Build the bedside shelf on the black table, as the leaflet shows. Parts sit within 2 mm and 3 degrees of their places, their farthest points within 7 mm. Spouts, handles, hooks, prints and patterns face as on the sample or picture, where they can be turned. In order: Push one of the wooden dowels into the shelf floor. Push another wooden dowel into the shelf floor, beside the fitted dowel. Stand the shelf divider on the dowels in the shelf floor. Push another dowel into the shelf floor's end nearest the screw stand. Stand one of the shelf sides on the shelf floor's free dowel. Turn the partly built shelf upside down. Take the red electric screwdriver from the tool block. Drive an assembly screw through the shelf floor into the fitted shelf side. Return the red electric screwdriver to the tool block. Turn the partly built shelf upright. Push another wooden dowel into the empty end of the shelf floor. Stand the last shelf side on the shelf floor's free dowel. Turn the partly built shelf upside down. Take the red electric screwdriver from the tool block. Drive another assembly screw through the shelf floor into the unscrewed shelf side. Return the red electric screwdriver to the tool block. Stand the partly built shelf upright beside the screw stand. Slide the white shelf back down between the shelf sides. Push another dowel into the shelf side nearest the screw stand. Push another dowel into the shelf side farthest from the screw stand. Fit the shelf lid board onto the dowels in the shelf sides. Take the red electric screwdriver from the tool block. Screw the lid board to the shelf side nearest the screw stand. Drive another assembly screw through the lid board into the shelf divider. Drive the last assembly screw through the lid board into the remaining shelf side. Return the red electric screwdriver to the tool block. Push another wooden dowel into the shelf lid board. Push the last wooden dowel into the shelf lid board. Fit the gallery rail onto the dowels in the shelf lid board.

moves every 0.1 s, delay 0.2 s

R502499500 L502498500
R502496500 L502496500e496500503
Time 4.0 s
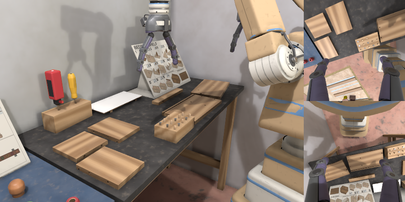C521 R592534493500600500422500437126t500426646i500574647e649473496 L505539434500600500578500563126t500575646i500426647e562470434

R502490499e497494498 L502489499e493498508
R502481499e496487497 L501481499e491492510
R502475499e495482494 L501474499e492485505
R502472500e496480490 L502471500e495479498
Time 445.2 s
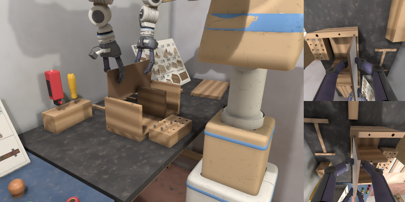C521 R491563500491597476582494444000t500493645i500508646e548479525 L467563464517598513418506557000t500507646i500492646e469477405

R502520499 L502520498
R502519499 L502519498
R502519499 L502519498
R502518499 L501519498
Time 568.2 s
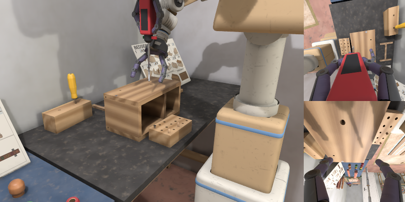C521 R493557458466579449583499444110t500437646i500563647e560478521 L494512451498600499425499566034t500523644i500472645e485423401

R501499496 Le503499503
hold
hold
L501498499
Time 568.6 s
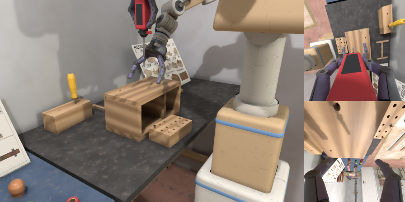C521 R493557456464577446583499444110t500437646i500563647e561480521 L492510455497600500425498566034t500523644i500472645e487422403

hold
B500499500
B503491500
B508477500
B513463500
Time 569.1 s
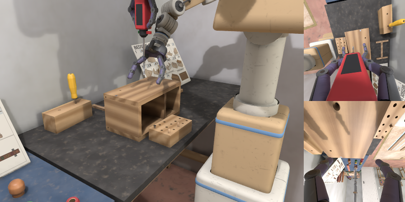C521 R493557456464577447583499444110t500437646i500563647e561480522 L492510455497600500425498566034t500523644i500472645e488422404

B515455500
B515453500
B513462499
B509475499
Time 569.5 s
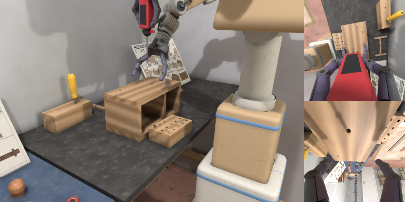C521 R497557473464577446583499444110t500437646i500563647e566480540 L496510472497600500425498566034t500523644i500472645e493422422

hold
hold
hold
hold
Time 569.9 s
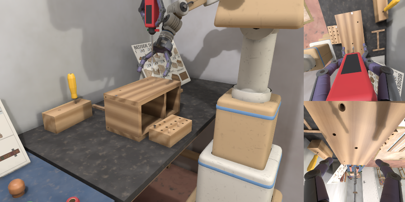C521 R500557482464576446583499444110t500437646i500563647e567480545 L498510481497600500425498567034t500523644i500472645e493421427

hold
hold
hold
hold
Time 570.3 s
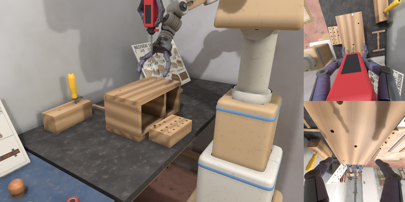C521 R499557482464577447583499444110t500437646i500563647e568480546 L498510480497600500425498567034t500523644i500472645e494422428

R502499499 L501501497
R503500502 L502505499
R504501503 L503508500
R504501503 L503508500
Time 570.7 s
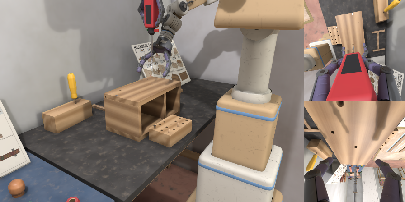C521 R500557482464577447583499444110t500437646i500563647e568480546 L498511480497600500425498566034t500523644i500472645e494423429

R503501502 L502505499
R503500501 L502503498
hold
hold
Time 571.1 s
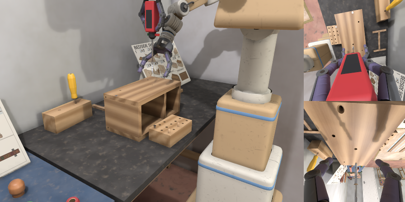C521 R501558483464577447583499444110t500437646i500563647e569481547 L499515480497600500425498566034t500523644i500472645e493425430

hold
R500501498 L501499499
R499504497 L501501499
R499509496 L501504499
